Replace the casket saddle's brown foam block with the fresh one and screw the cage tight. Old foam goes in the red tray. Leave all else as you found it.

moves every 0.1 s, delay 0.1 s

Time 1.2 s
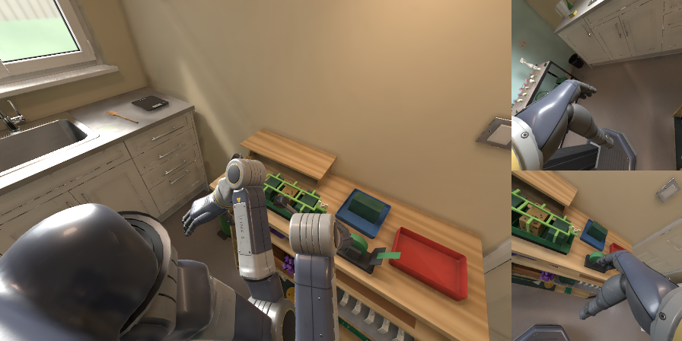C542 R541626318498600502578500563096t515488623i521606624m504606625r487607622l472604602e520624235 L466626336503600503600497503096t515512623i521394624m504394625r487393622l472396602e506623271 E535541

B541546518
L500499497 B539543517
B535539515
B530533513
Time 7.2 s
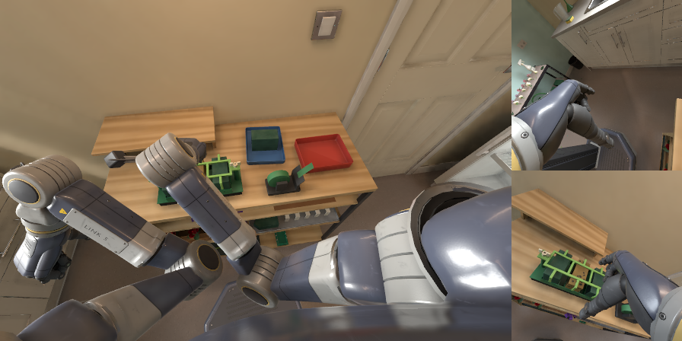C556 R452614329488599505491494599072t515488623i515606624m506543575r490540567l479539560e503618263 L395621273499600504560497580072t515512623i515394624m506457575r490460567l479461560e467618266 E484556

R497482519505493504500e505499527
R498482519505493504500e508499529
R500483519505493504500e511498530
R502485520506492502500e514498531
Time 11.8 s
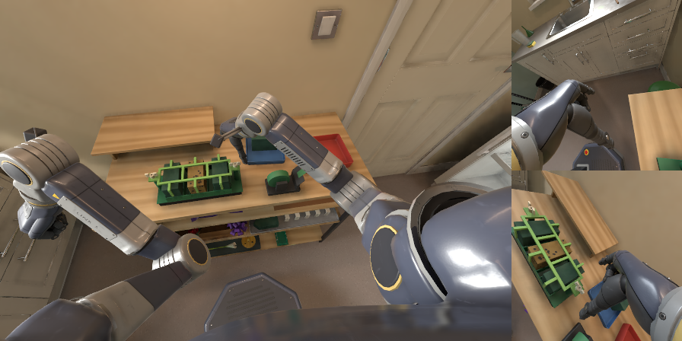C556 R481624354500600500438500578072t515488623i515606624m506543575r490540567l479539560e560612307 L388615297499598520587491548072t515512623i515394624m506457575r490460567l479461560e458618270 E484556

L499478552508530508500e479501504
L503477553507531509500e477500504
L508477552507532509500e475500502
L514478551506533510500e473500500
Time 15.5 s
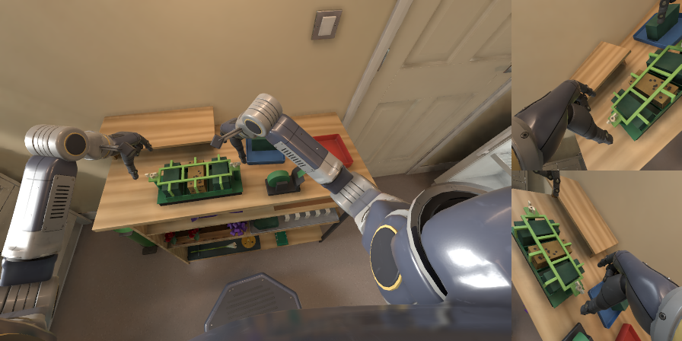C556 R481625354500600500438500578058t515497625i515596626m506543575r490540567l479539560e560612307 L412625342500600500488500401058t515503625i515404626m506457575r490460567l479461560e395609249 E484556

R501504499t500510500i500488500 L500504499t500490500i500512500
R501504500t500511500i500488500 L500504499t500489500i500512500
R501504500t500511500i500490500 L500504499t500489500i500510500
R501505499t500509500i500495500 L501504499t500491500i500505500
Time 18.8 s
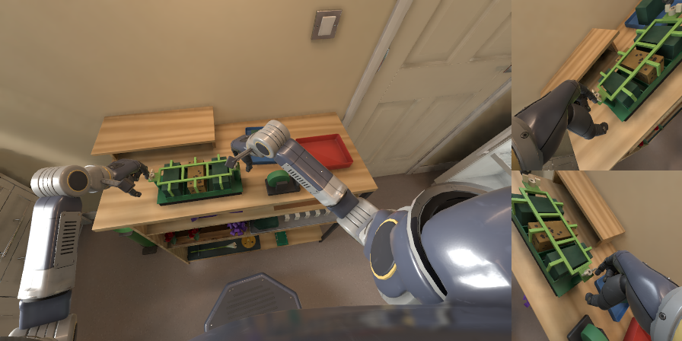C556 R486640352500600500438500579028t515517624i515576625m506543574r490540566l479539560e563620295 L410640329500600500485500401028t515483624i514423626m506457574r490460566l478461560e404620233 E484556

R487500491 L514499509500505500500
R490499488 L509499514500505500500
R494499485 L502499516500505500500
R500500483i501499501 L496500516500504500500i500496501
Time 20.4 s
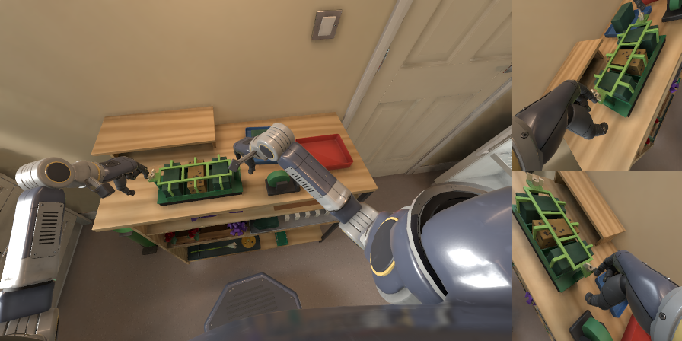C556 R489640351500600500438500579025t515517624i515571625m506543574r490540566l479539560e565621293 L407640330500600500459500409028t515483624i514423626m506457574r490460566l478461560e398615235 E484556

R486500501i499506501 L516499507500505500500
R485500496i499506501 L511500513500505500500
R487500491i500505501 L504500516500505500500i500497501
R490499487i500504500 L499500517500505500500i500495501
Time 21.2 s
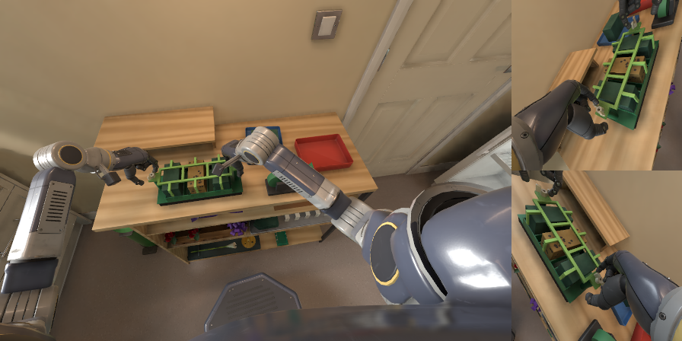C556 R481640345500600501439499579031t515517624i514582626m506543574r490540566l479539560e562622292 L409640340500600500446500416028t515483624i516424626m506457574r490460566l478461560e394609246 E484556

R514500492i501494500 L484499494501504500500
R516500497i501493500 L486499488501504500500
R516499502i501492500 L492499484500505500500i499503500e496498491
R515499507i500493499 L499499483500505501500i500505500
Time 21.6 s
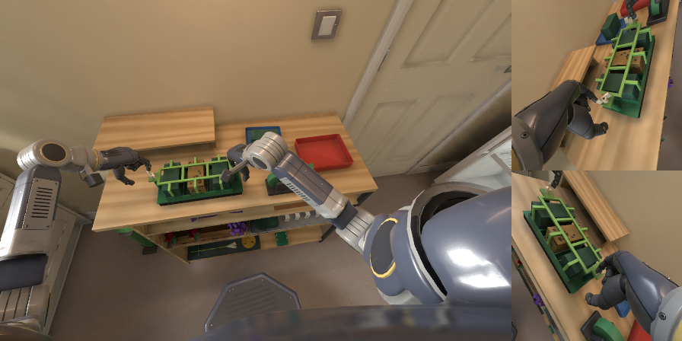C556 R487640342500600501438499579030t515517624i516579626m506543574r490540566l479539560e565624286 L402640337501600500440501420031t515483624i515418626m506457574r490460566l478461560e393608243 E484556

R511499513 L506499484500504501500i500506500
R506500516 L512500487499504500500i501507500
R500500515i499501500 L515500493499505500500
R495499514i498503500 L517500499500505500500i501504499
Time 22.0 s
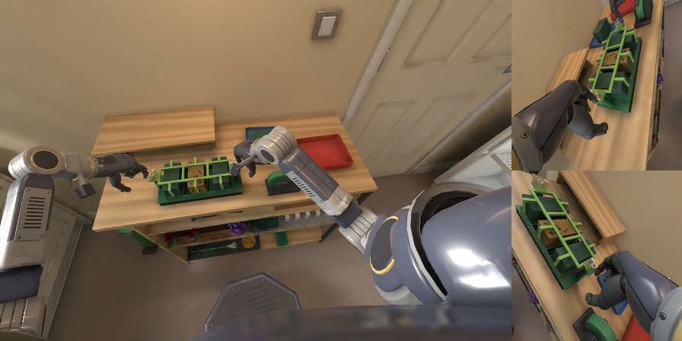C556 R490640347500600500438500579026t515517624i516572625m506543574r490540566l479539560e566623288 L404639332500600500436500423029t515483624i514422626m506457574r490460566l478461560e393610241 E484556

R490499511i498505501 L517499505500505500500
R487500507i498506501 L514499511500505500500i501499500
R485500500i499506501 L508500515500505500500i501497501
R485500495i500505500 L502500517500505500500i500495501
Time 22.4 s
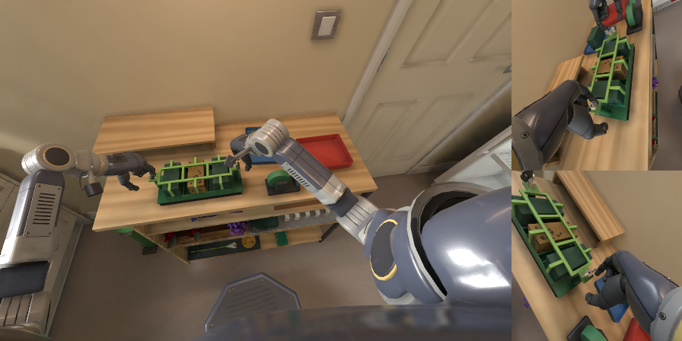C556 R485640352500600500438500579027t515517624i514574625m506543574r490540566l479539560e563620296 L411640335500600500430500429025t515483624i516429625m506457574r490460566l478461560e393608246 E484556

R488499490i500505500 L495499516500504500500i500494501
R491499486 L489499514500504500500i499494500
R496499483e501502496 L485498509501504500500
R502500483i501499500 L483498503501504500500
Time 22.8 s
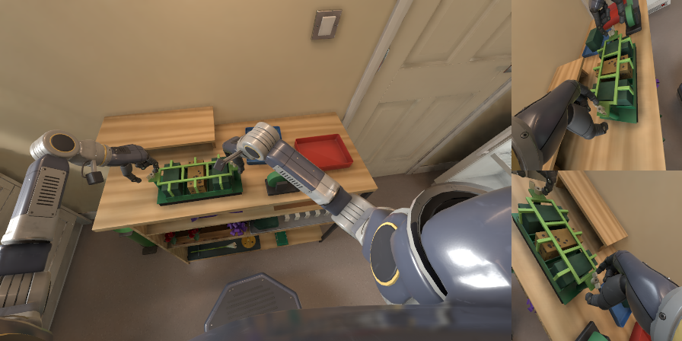C556 R481639349500600501439499579030t515517624i514580625m506543574r490540566l479539560e561620295 L409640341500600499425500434028t515483624i516424626m506457574r490460566l478461560e392605251 E484556

R507500485 L483499495500504500500i499500500
R511500488i502496500 L486499490500504500500
R515500492i501495500 L490499486500504500500i499503500
R517500497i501493500 L495500483500504500500i500505500e496500491
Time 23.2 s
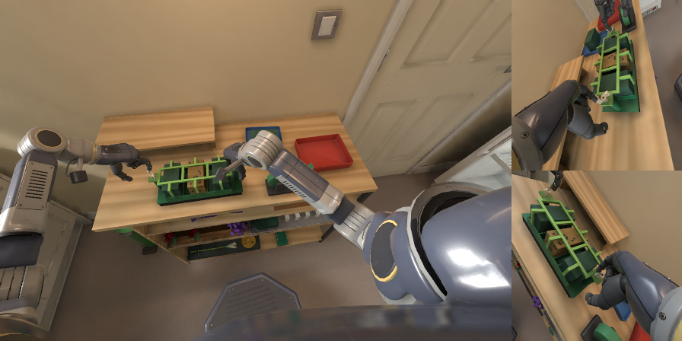C556 R483640343500600501439499579031t515517624i515582625m506543574r490540566l479539560e563622290 L402639340500600500421500439030t515483624i515419625m506457574r490460566l478461560e390602252 E484556

R516499504i500492500 L503500483500505500500i500506500
R514499509i500493500 L510499486500505500500
R510499513500500500500 L515499492500505500500
R506500516 L517499497500504501500i501500500
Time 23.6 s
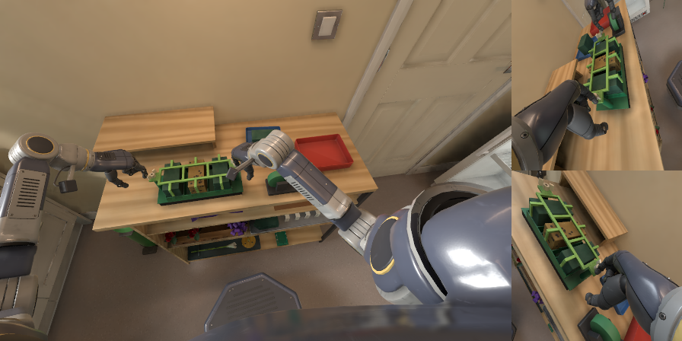C556 R489640344500600500438500579027t515517624i516574626m506543574r490540566l479539560e565623287 L402639334500600500417501444028t515483624i514424625m506457574r490460566l478461560e390604248 E484556

R500500516i499501500 L517499503500504501500
R494499513i499503500 L515500509500505500500
R489499509i499503500 L510500513500505499500
R486499505 L504499516500504500500
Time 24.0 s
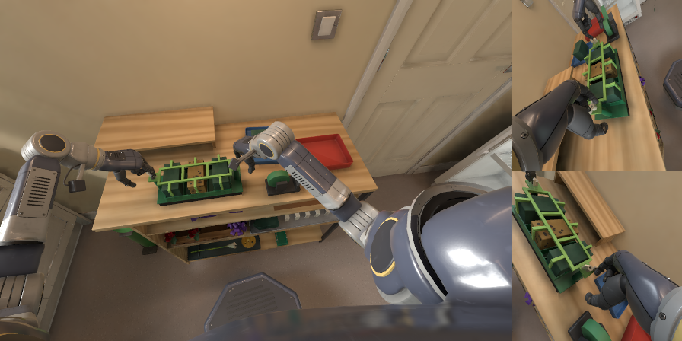C556 R489640351500600500438500578027t515517624i515574626m506543574r490540566l479539560e565621292 L409639335500600500413500450028t515483624i515424625m506457574r490460566l478461560e391604250 E484556

R485499499 L498498516500504500500
R486499493i500501500 L493498514500505500500
R490499489 L488499509500505500500
R495499487 L486499504501504500500
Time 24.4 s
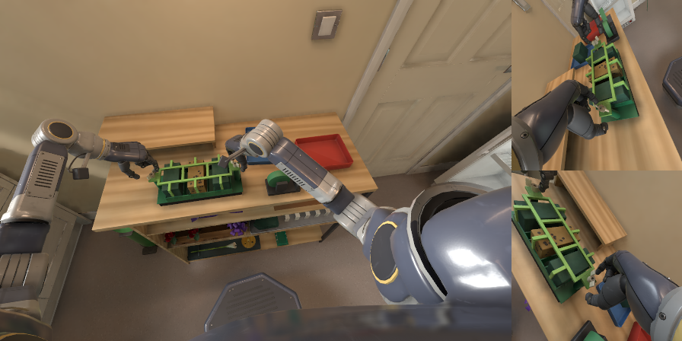C556 R482639351500600500438500579028t515517624i515576626m506543574r490540566l479539560e562619296 L408639342500600500410500457028t515483624i515424625m506457574r490460566l478461560e391599259 E484556

R498500490 L491499500
R500500497 L499499499
R499501505 L508501500
R498503511e500494510 L516504501e502501502
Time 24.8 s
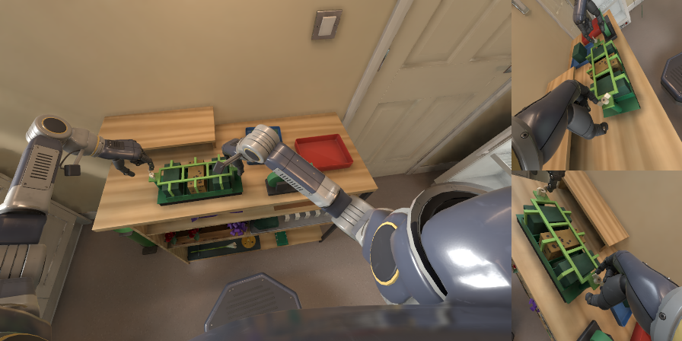C556 R481640348500600500438500579028t515517624i515577626m506543574r490540566l479539560e561620295 L404639343500600500408500460028t515483624i515424625m506457574r490460566l478461560e391597261 E484556

R500505512e501494509 L519506497
R503506510 L516505493500500500500
R503503505 L510502493
L504500496
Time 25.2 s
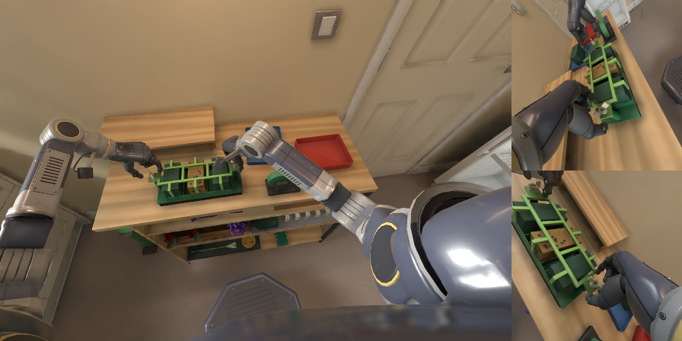C556 R481642353500600500438500579028t515517624i515577626m506543574r490540566l479539560e562619297 L411642342500600500408500460028t515483624i515424625m506457574r490460566l478461560e392600259 E484556

hold
hold
hold
hold
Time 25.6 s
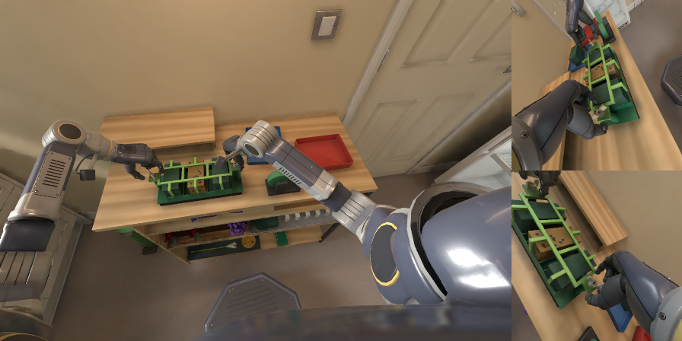C556 R481642353500600500438500579028t515517624i515577626m506543574r490540566l479539560e562619297 L412642342500600500408500460028t515483624i515424625m506457574r490460566l478461560e392600259 E484556

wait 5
Rt500505500i500495500 Lt500495500i500505500
R501500499
Rt500505500i500494500 Lt500495500i500505500
Rt500504500i500494500 Lt500496500i500505500
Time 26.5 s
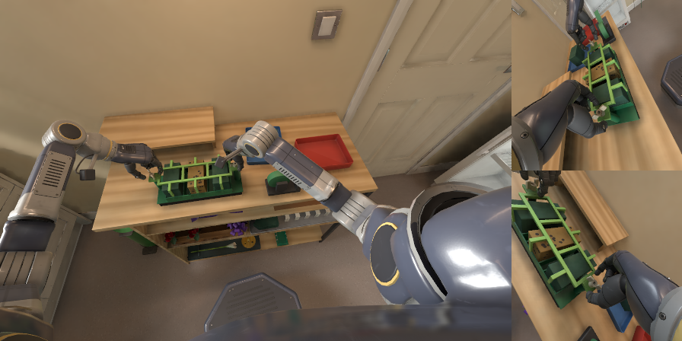C556 R481642353500600500438500579022t515521624i515573626m506543574r490540566l479539560e562619297 L412642342500600500408500460022t515479624i516428625m506457574r490460566l478461560e392600259 E484556

Rt500504500i500494500 Lt500496500i500505500
Rt500504500i500494500 Lt500496500i500505500
Rt500504500i500494500 Lt500496500i500505500
Rt500505500i500494500 Lt500495500i500505500
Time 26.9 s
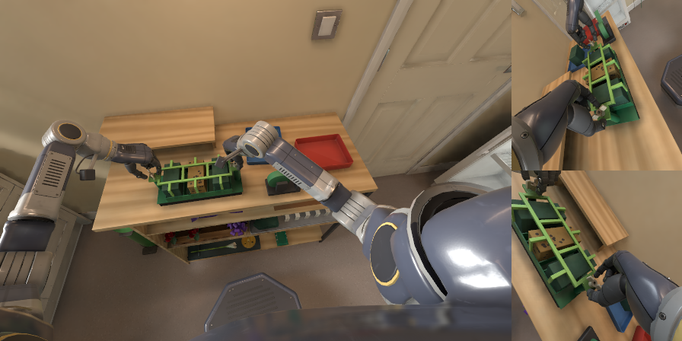C556 R481642353500600500438500579014t515525625i515566626m506543574r490540566l479539560e562619297 L412642342500600500408500460015t515475625i516433626m506457574r490460566l478461560e392600259 E484556

Rt499505500i500494500 Lt500495500i500505500
Rt500505500i501494500 Lt500495500i500506500
Rt500505500i501494500 Lt499495500i500506500
Rt500505500i501493500 Lt499495500i500506500
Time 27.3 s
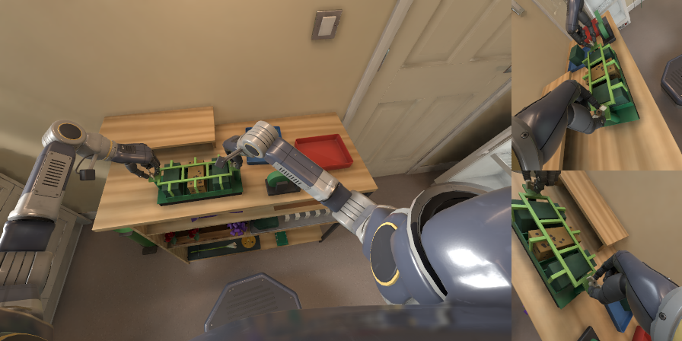C556 R481642353500600500438500579005t515531625i516559626m506543574r490540566l479539560e562619297 L412642342500600500408500460005t516469625i516440626m506457574r490460566l478461560e392600259 E484556

Rt500503499i500495498r500500499 Lt500499499i500503499
Rt501506498i501493497m500500497r500500497l500500498 L500500499t501495498i501506497m500500498r500500498l500500499
Rl501500497 L500500499t501494498i501507497m500500497r500500497l501500497
Rm500500497r500500497 Lm500500497r500500497
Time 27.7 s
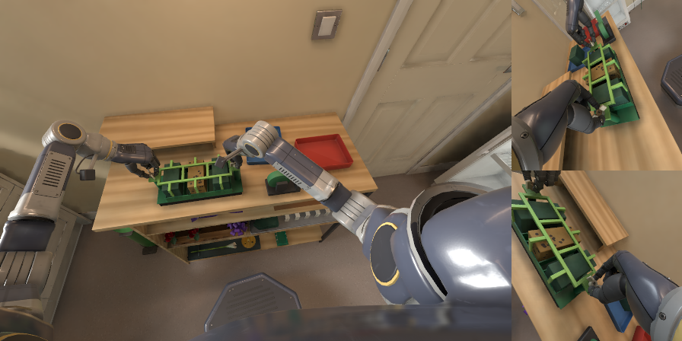C556 R481642353500600500438500579004t515532625i516558626m506543572r490540564l479539558e562619297 L412642342500600500408500460003t515467624i516442625m506456573r490460565l479461558e392600259 E484556

Rm500500497r500500497l501501497 Lm500500497r500500497l501500497
Lm500500497r500500497
Rm500500497r500501498 Lm500500497l500499498
Rm500500497r499501498l500501498
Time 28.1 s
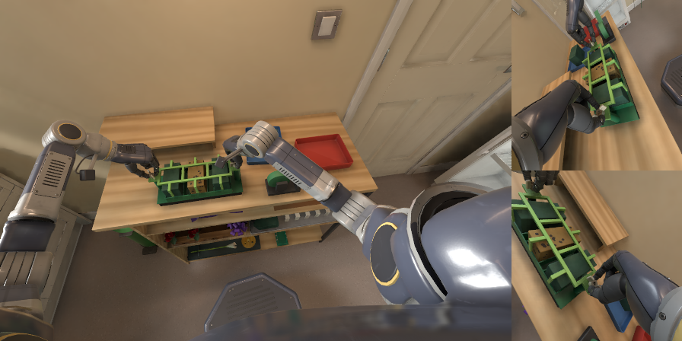C556 R481642353500600500438500579004t515532624i516558626m506544569r491540561l479540555e562619297 L412642342500600500408500460003t515467624i516441625m506456570r490460561l479461556e392600259 E484556

R501497499 L500497499m500500497r500499498l500499499
R501494499 L500493499
R500490499 L501490499
R500488499 L501488498r499499499l500500499
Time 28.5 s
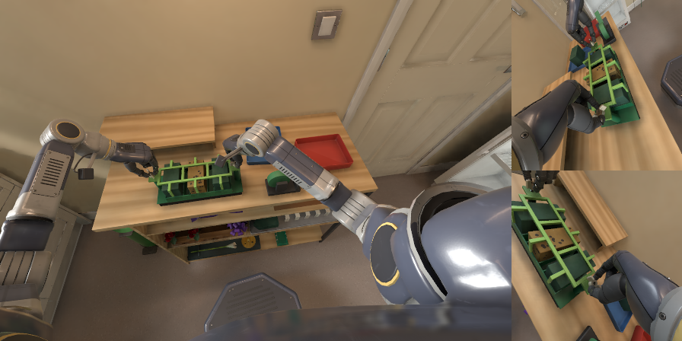C556 R481640353500600500438500579004t516532624i516558626m506544567r490541559l479541554e562618298 L412640342500600500408500460003t515467624i516442625m507456567r490459560l479460554e392600259 E484556

R501491499 L501491499
R501496499500499500500
L501499499
hold
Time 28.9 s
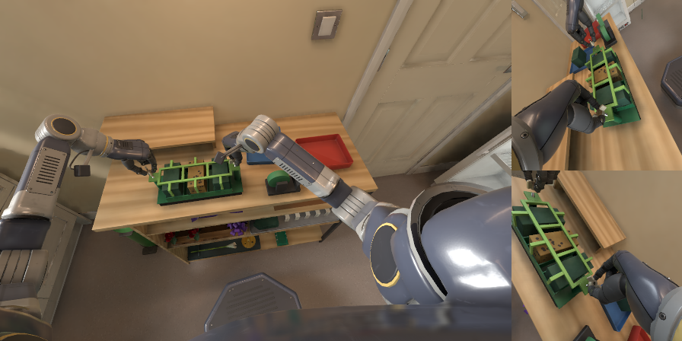C556 R481638353500600500438500578004t516532624i516558626m506544567r490541559l479541554e562617300 L412638342500600500408500460003t515467624i516442625m507456566r490459559l478460553e391599259 E484556

hold
hold
R501489499 L501486499
R500479500 L500475499
R500476501 L499474499500499501500
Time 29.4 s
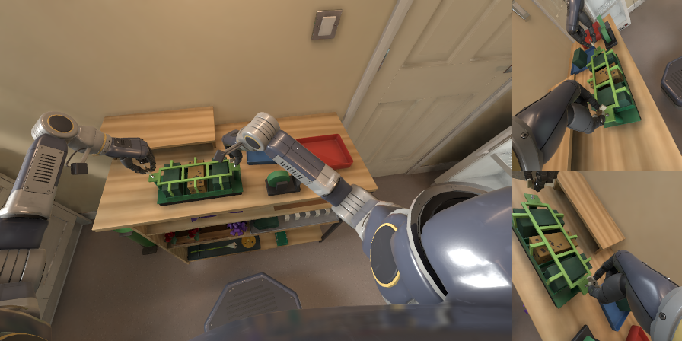C556 R481634353500600500438500578004t516532624i516558626m506544567r490541559l479541554e562617300 L412634341500600500408500460003t515467624i516442625m507456566r490459559l478460553e391598259 E484556

R500480504 L497481499500496500500
R500492512 L491495498500491500500
R499505520 L486509498500485500500
R498517526 L484518498500483500500e500511484
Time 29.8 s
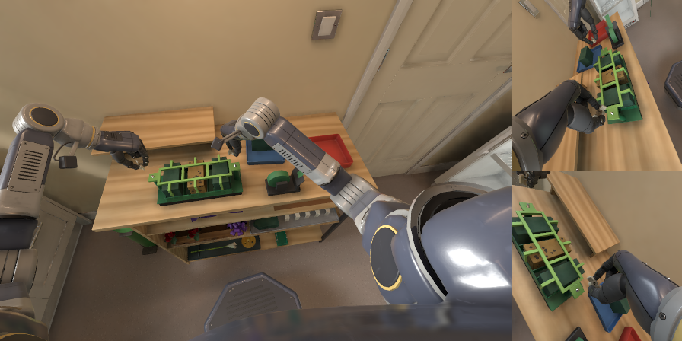C556 R480629357500600500438500578004t516532624i516558626m506544567r490541559l479541554e560613306 L408629341500600500413500451003t515467624i516442625m507456566r490459559l478460553e389596259 E484556

R498523530500501500500 L483520497500483500500e500511484
R499525531 L483520497500482500500e503512484
R499525531 L483520498500482500500e505513485
R498525532 L484521498500482501500e505512487
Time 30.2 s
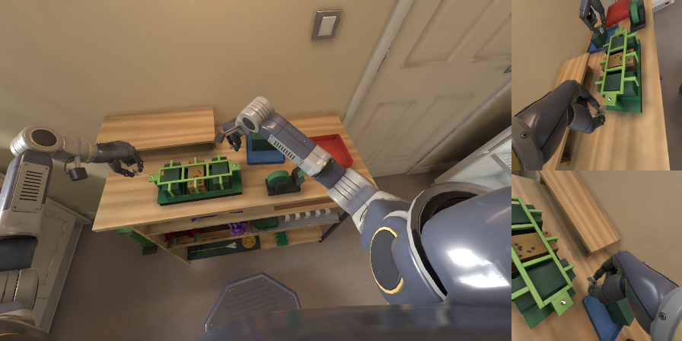C556 R479639371500600499438501579004t516532624i516558626m506544567r490541559l479541554e558611308 L401638341500600500429500429003t515467624i516442625m507456566r490459559l478460553e390602251 E484556

R498525531 L484521497500482501500
R499524525 L483520497501483500500
R499522518 L484520498501484500500
R500518511 L488519498500486501500
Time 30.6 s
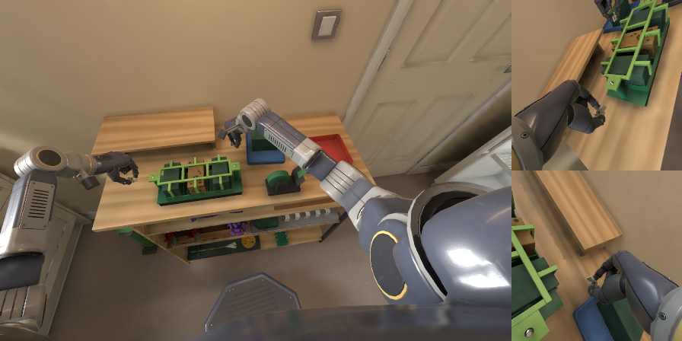C556 R478651384500600499438501579004t516532624i516558626m506544567r490541559l479541554e553608312 L392649340500600500453500411003t515467624i516442625m507456566r490459559l478460553e393609243 E484556

R501515507 L493518498500489501500
R501515504 L496516498500494500500
R501515502e497498502 L498516499
R501515501500500500500 L499517499
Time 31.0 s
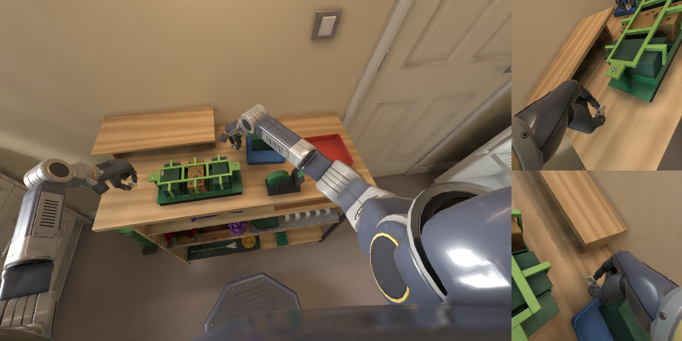C556 R478657386500600500438500579004t516532624i516558626m506544567r490541559l479541554e551608312 L389655339500600500463500407003t515467624i516442625m507456566r490459559l478460553e395611242 E484556

R501516500 L500517499
R500516499 L501518499
R501516499 L501518499
R501515498 L501517499
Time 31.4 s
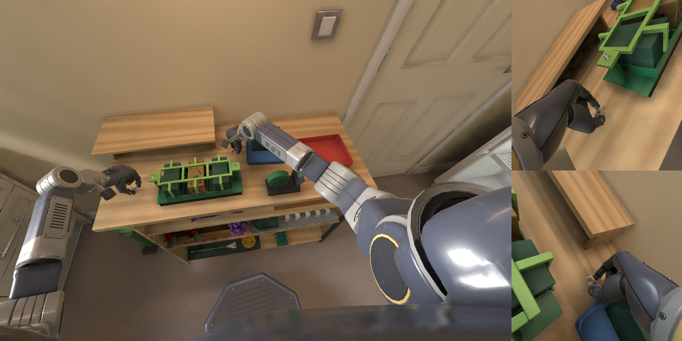C556 R478666387500600499438501578004t516532624i516558626m506544567r490541559l479541554e550609312 L389665339500600499463500407003t515467624i516442625m507456566r490459559l478460553e398614242 E484556

R501512499 L501514500
R501507499 L501508499
hold
hold
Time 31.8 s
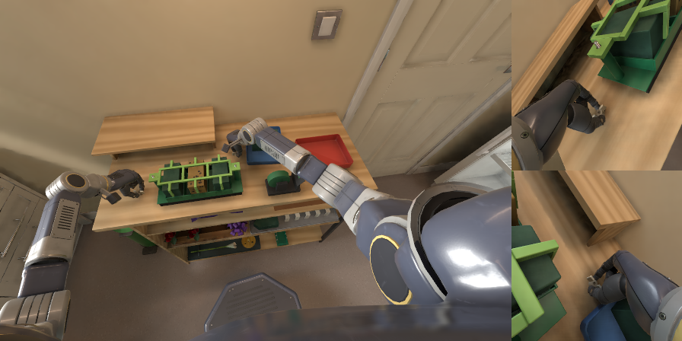C556 R478669387500600500438500578004t516532624i516557626m506544567r490541559l479541554e549610311 L389669339500600500463500407003t515467624i516442625m507456566r490459559l478460553e399614243 E484556

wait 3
R501499499t499503499i500497499 Lt500497499i500503499
R501498499t500501500i500501500 L501498500t500501500i500501500
R501497499t500499500i500502500 L501496500t500501500i500498500
R501494500t501497500i500503500 L501494499t500502500i500497500
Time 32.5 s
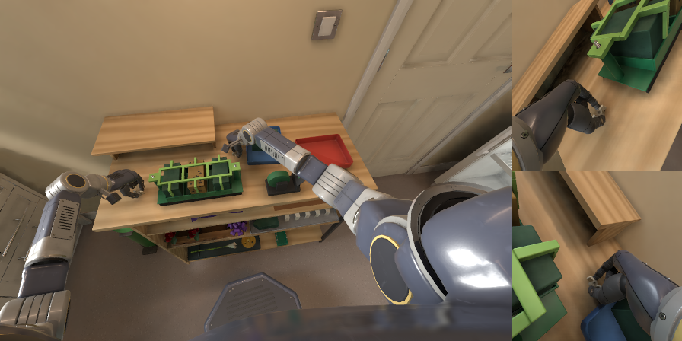C556 R478669386500600500438501578005t515531625i516559626m506544567r490541559l479541554e549610311 L389669339500600500463500407005t515469624i516441626m507456566r490459559l478460553e399614243 E484556

R501485500t500496500i499503500 L500485499t500503500i499496500e493495499
R501477499t500492500i499509500m500500502r500500502l500499501 L500474499t500508500i499491500m500500502r500500502l500500501
R504476498502496499500t499486500i499516500r500499503l500500502 L501466499t500515500i499484500m500501503r500502503l500500502
R507479498503491499500t500479500i500522500m500500502r500498503l500500503 L502464499t500521500i500478500m500502504r500502503
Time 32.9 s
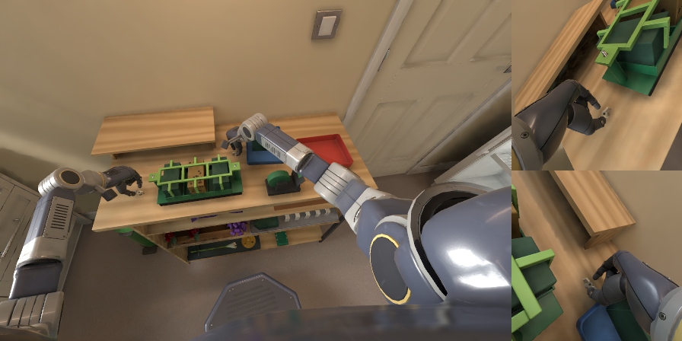C556 R478662387500600500438500578015t515525625i515565626m506544568r490541560l478540554e552609312 L389661339500600500463500407014t515474624i515434626m507456567r490459560l478460554e396612242 E484556

R510483498504486499500t500475500i500525500m500500502r500499503l500500503 L503465499t500525500i500475500m500501504r500501503l500500502
R513486497505482498500t500484499i500518499m500500505 L505467500500501501500t500526499i500477500m500499504
R514487497506481497500t500492499r500500502 L511471501501504501500t500517499i500484499m500499503r500500502l500500502
R515487497506481498500l500500501e515495502 L520475501502509502500i500491498r500500502
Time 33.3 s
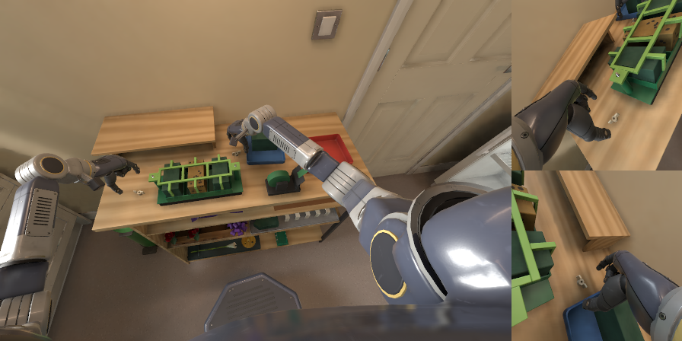C556 R482656386502600507424497564052t515501625i515591626m506544571r490539564l478540557e556608311 L390647339499600500462500407054t515501625i515406626m507457572r490461563l478460556e394610242 E484556

R515488496505481498500i500501500m500500501r500501502 L533480502504517503500l501500502e496494506
R515488497506481498500 L544484504506523504500
R514487497506480498500l501499501 L549487505507525505500r500499501
R515488497506481497500 L551488504506526505500l500501501
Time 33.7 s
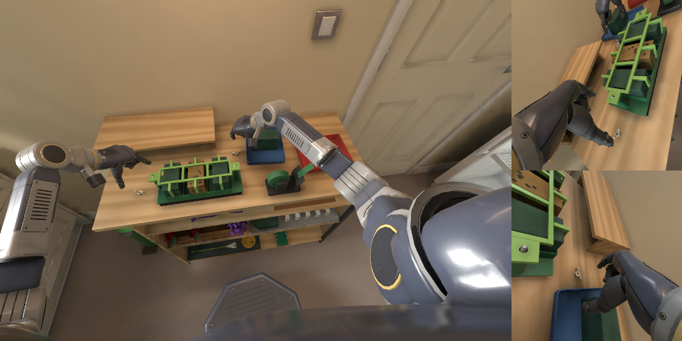C556 R488650385502599517408495539055t515499624i515594625m506544574r490540566l478540558e563607311 L403638341495600507442503419065t515509624i515401626m507457574r490461565l478460558e393608244 E484556

R515488497506481497500 L551488504506526505500m500500501
R514488497505480498500 L550488504507526505500e501493519
R514487497505481498500 L550488504507526505500e501491522
R514488497506482498500 L548489504506525504500l501500500e503490525
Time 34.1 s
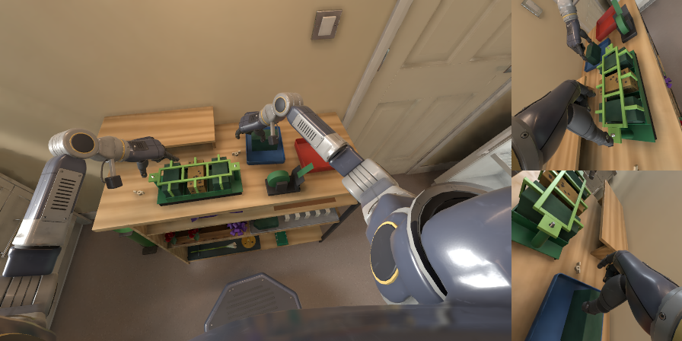C556 R494645385499597526401497510055t515499624i515594625m506544574r490540566l479539559e567605311 L425633344492598519414503449065t515509624i515401626m507457574r490460566l478461559e394606251 E484556

R513490497505484498500 L542492503505522504500
R510492498504488498500 L533496502505518503500
R505495499502493499500 L521504501503511502500
L509511500501504501500
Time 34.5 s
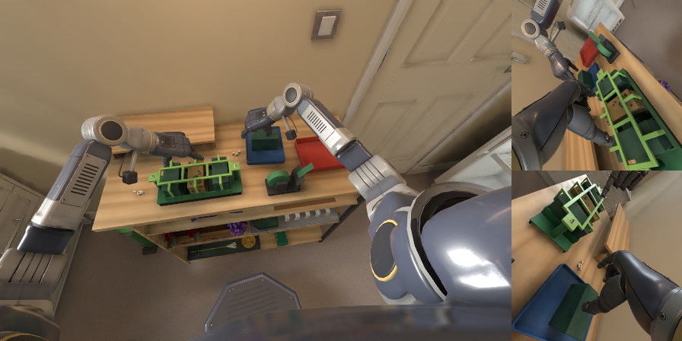C556 R499641384495594533401500486055t515499624i515594625m506544574r490540566l479539559e570603312 L444630346494595530402500480065t515509624i515401626m507457574r490460566l479461559e395603261 E484556

L503516499
L500517498
L500510498
L500502499
